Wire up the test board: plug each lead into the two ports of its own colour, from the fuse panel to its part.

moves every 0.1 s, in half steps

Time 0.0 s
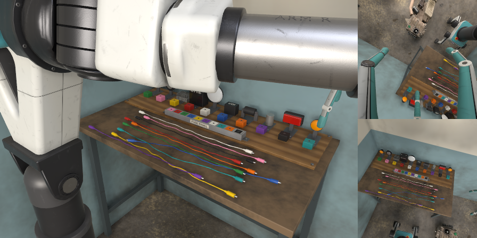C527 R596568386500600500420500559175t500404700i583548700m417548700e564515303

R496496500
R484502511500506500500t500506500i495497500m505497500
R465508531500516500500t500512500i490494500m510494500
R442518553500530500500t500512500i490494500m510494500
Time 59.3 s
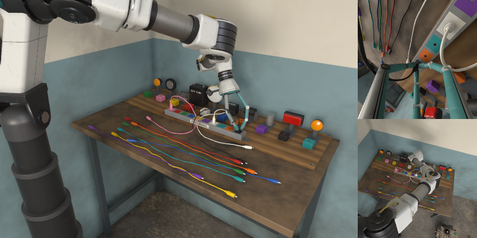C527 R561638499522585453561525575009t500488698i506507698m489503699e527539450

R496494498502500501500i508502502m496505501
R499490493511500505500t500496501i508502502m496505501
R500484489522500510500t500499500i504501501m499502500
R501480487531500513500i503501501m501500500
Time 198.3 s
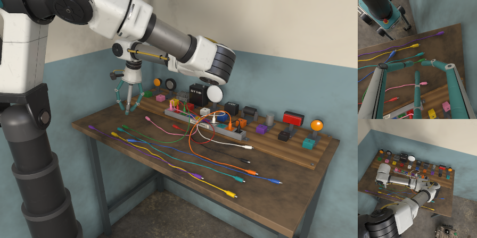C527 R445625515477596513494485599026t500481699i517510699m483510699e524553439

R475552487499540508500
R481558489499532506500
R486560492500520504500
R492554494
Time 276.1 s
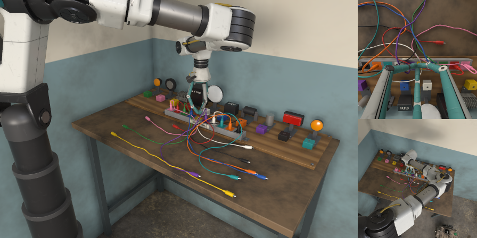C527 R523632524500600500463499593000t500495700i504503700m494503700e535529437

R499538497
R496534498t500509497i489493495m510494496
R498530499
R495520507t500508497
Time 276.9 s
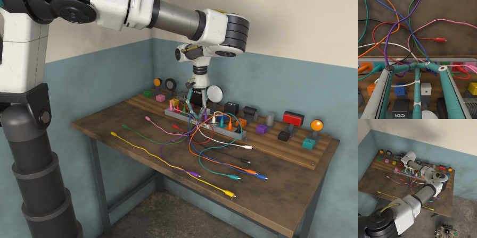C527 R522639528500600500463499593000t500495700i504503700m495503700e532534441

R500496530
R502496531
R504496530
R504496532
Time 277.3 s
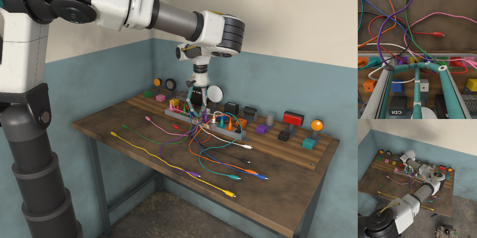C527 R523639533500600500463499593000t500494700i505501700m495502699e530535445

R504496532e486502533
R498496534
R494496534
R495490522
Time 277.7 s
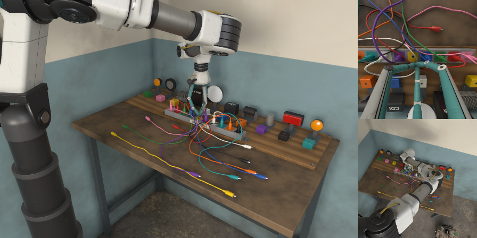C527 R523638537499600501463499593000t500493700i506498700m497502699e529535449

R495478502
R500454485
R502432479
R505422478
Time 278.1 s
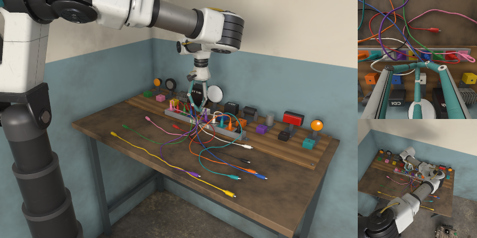C527 R524632536500600501463499593000t500494700i505500700m496503699e530533447

R504422480
R503430484
R502442486
R499460491
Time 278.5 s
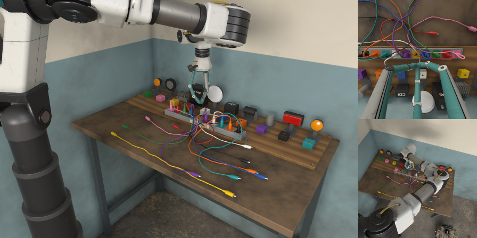C527 R524623534500600501463499593000t500495700i505501700m496503699e533529443

hold
Rt500506498i492497497m505496498
hold
Rt500505498i492498497m505497498
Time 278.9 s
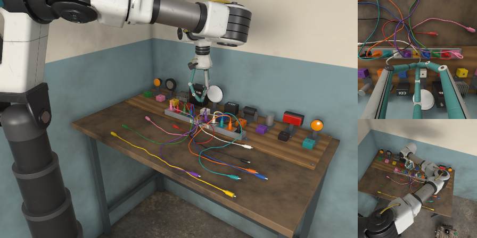C527 R525620533500600501463499593000t500495700i506501700m496503700e533528443

hold
Ri493498497
hold
R499498497
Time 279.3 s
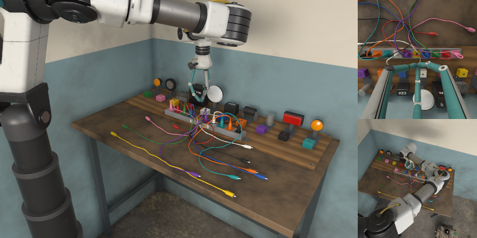C527 R525620533500600501463499593000t500495700i506502700m496504700e533528443

R499500497
hold
Rt500504498
Ri493498497
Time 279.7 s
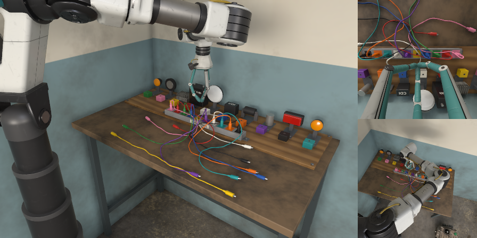C527 R525620533500600501463499593000t500495699i506502700m496504700e533528443

hold
hold
hold
Rm505496498
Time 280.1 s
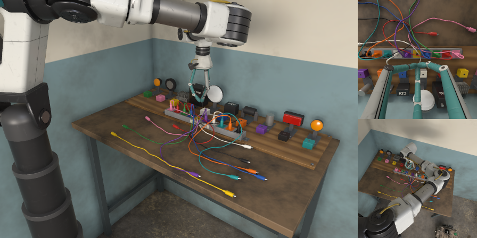C527 R525621533500600501463499593000t500495699i506502700m496504700e533528443

hold
R510512498
R525530498
R533552495
R532566496
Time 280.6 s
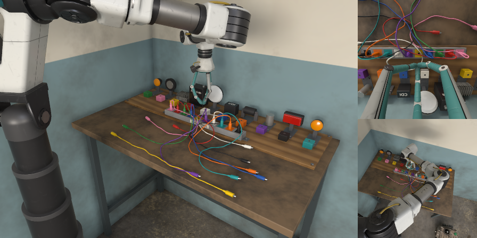C527 R527623533500600500463499593000t500495699i506502700m496504700e533529443

R524574495
R514576497
R502566501
R494552504i493498498e486522518
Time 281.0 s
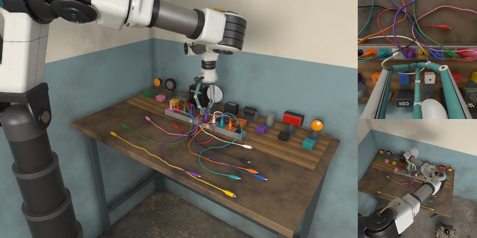C527 R531636533499600500463500593000t500495699i506502700m496504700e531534445

R482532512e486516522
R472516520e484514526
R462504527t500503499e483512530
R456498531
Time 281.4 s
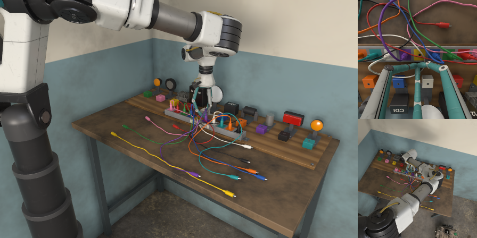C527 R529641535500600501463499593000t500495699i506502700m496504700e529536448

R453496532t500505498i492497497m506495497
R453496534t500507497i489496496m509494496
R453498534t500508497i489495496
R456496531
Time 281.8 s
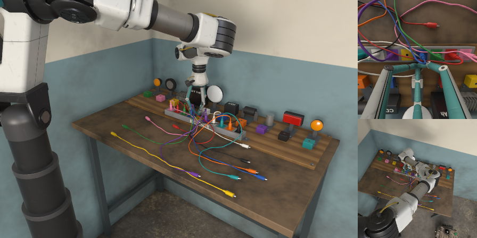C527 R521641541500600500463499593000t500495699i505502700m496503699e526538453

R476496516
R502492496
R526482476t500508498i489494496
R540468463
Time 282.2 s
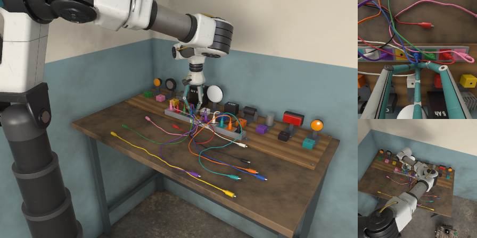C527 R520640542500600500463499593000t500495699i505502700m496503699e525538454

R538450458
R530434461
R517424466
R506420472
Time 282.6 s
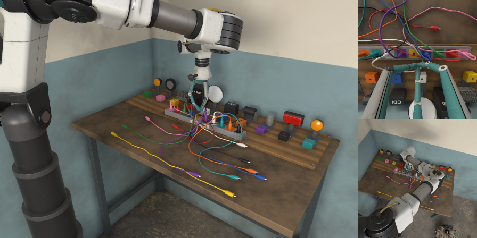C527 R525632537500600501463499593000t500495699i505502700m496504700e530533447

R497426477
R493434482t500505498i492496497m505496498
R493454486
Ri492497497
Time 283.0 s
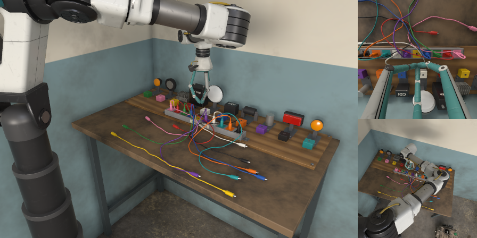C527 R525622534500600501463499593000t500495699i505502700m496504700e533529443

Rt500505498
hold
Ri493497497
Rt500504498
R497494497
R499482482498498499500t500501499i496499498m502498498
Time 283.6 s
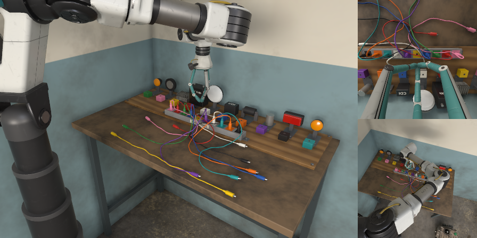C527 R525621533500600501463499593000t500495699i505502700m496504700e533528443

R501466463496494498500t500493500i504504499m495502499e515472476
R501458431495488496500t500486501i511508500m489506500e524462449
R502458400495484496500t500487500i511508500m489506500
R503466377493482495500i508504500
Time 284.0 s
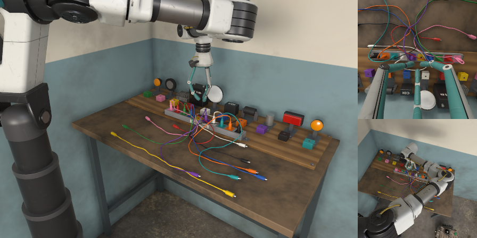C527 R525616527501600499460501592017t500484700i512508700m488507699e536523436

R504474365493482495500t500498500m497501500
R504480360493484495500
R504484360493484495500i500499500
R503488357493486495500t500501500
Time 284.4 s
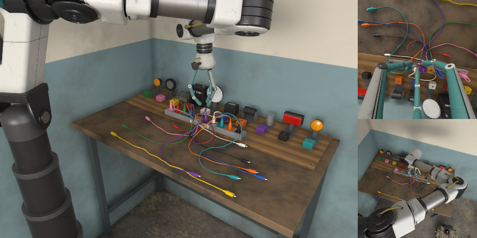C527 R527612504505600496451506587027t500480700i517510699m483510699e540516419

R503492357493486497500
R505496358493486497500
R505500358493486497500
R503504357493486495500
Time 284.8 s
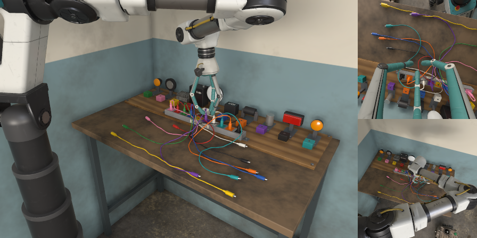C527 R528612481507600493444510582026t500481699i517509699m483510699e541506402

R503506357493484495500
R503508357493484495500e476434409
R502512359492484494500
R504518360492484494500
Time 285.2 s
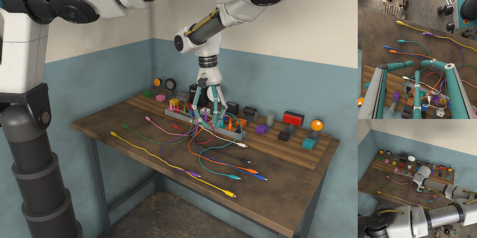C527 R530613459511599491438514577026t500481699i517509699m483509699e537495388

R503524362492482494500
R503532362492480494500
R501540366492478494500
R501552376490474493500e485472478
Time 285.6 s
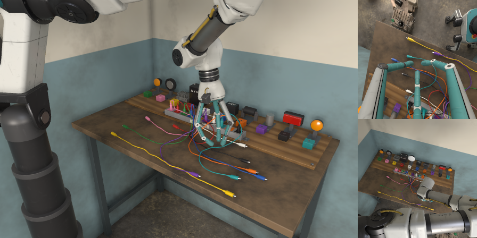C527 R531618437516598488431520569026t500481699i517509699m483510699e533486379

R500564389489472491500
R500574415489472491500
R498580440491474492500
R495574465493482495500
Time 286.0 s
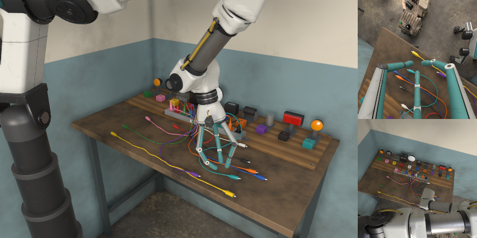C527 R532629422522596485422527557026t500481699i517509699m483509699e534487380

R496566483
R497544492498496499500
R496524498
R498508499
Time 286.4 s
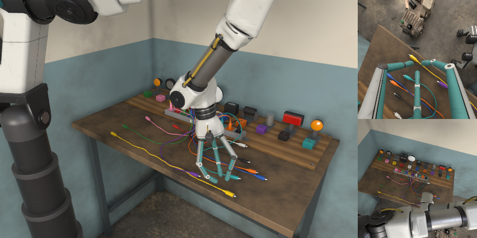C527 R532638420524596485420528553026t500481699i517509699m483509699e536492385

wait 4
R497498501
R499498502
hold
R499498502
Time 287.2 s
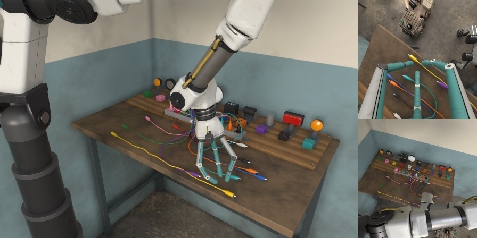C527 R532638420524596485420528553026t500481699i517509699m483509699e536493385

hold
hold
R508508492499506497500t500504500i496498500m503498500
R517518486497512497500t500510497i488494496m511494496
R524528480495516496500t500502500i499500500m501500500
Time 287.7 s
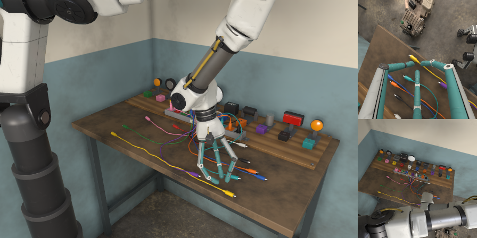C527 R533639419524596484422529555016t500486699i512507699m487507698e537494385

R524532480495516496500t500505498i493496498m507496498
R518530484t500497501i504502502m497502502
R512526488t500498501
R505520493m496502502
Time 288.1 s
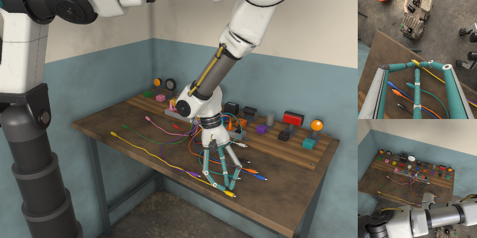C527 R537644416525595480426532560015t500486699i512507699m489507699e538497388

R502516496
R501514498
R499514497
R499512497
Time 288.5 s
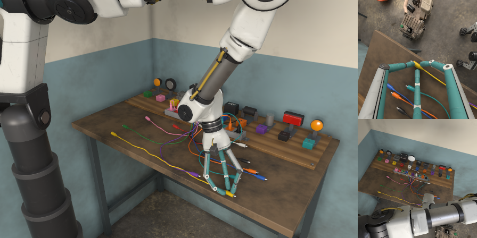C527 R537647416525595480426532560018t500485699i513507699m487508700e538499389

R502508494
R506506492
R508506491
hold
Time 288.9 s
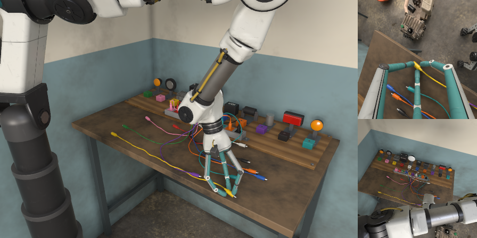C527 R538648415525595480426532560018t500484699i513507699m487508700e538499389

Rt500501501
hold
R499504497
hold
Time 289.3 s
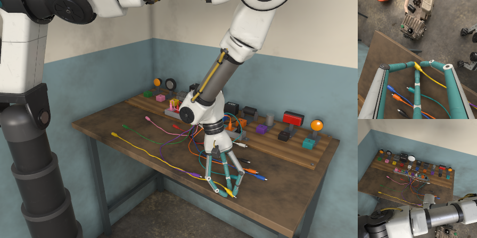C527 R539648415525595480426532560017t500485699i513507699m487508700e538499389

hold
Rt500499501
hold
R498504499498500499500t500499500i496498500m504497500
R498506499495500496500t500499500
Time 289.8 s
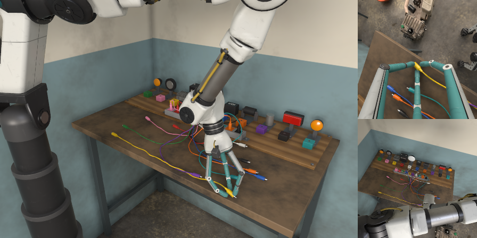C527 R539648415525594479427533559015t500485699i511507699m488506700e538499389

R498506499494500493500t500500501i496498500m504498500
R499504497t500503499i497498498m504498498
R502504496t500507498i493496497m508496496
R502504496
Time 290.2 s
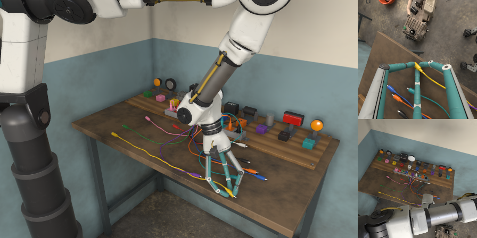C527 R539648415528593477428536559012t500487698i510506699m490506699e539501391

R499494497i492495497m509495497
R496478500t500506499i491494496m510493496
R495456502t500507498i490493495m511492495
R494436504t500509497i488493495m512492495e486460461
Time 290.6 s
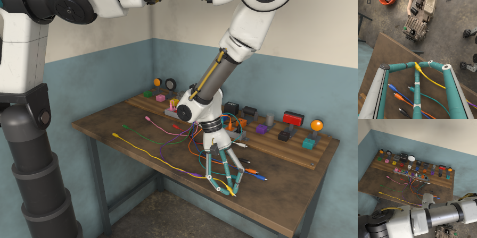C527 R539645415528593477427536559010t500487698i509505698m490505699e538499390

R491436505t500510497i487493495m514492494e486460461
R492454503t500511497i486493495m515492494e490470472
Rt500511496i486492494m516491493
hold
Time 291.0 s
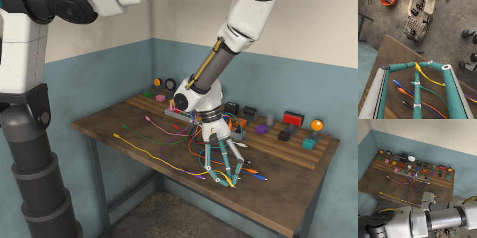C527 R538638415528593478427536559009t500488698i509505698m491505699e536494385

hold
hold
hold
R498498499
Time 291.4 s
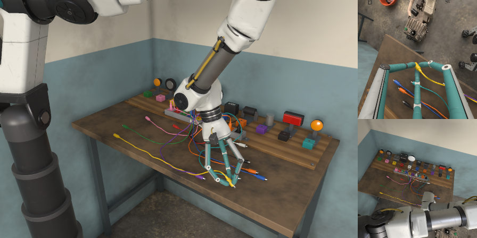C527 R538638415528593477427536559009t500488698i509505698m491505699e536493385

Rt500512496i484490493m517490492
R498478506502502501500t500518493i476486488m525485487
R496454515502504501500t500519493i474485488m527484487
R492434534510512502500t500520492i473485487m527484486
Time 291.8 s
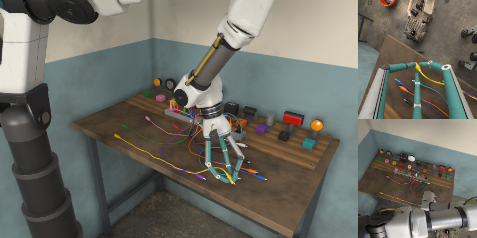C527 R538636416527593478428535559008t500489698i508505698m492505698e536492384

R490424554518522503500t500521491i473484486m528483485
R486426577526530505500t500522491i472484485m529483485
R483430595531534505500e483484469
R480438611531536505500e493500482
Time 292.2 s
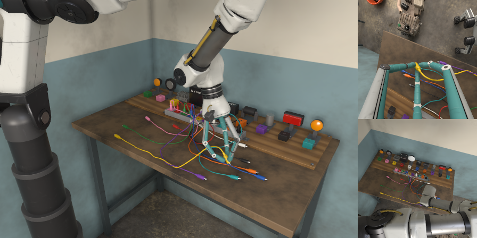C527 R536623429522597487438525574007t500489697i508505698m492505698e533486378

R478446621529534504500e502516494
R478454626528534506500e508528506
R477460629526532505500
R476464631526532505500
